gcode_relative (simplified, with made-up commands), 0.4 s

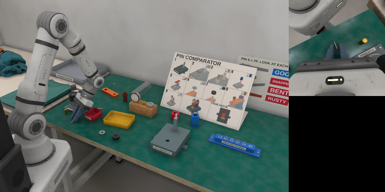R 324 -62 16, -45 42 -79, 68 74 0, 18. Camera -673 -610 746, 86 16 -49, 18 -98 0

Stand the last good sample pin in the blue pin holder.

G91 G1 X0.0 Y0.0 Z0.0 A0.0 B0.0 C0.0 S0.0
